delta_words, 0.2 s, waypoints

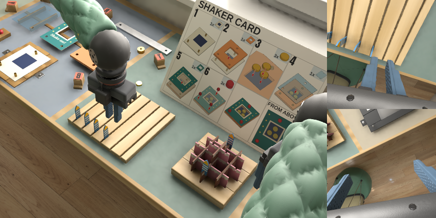R 237 620 364, 0 100 0, 61 0 -79, 110. L -88 793 715, 0 100 0, 85 0 -53, 16. Camera 903, 4 73 68, 100 -5 0

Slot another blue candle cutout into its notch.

R right 0 L left 18 down 15 away 2 cw 5
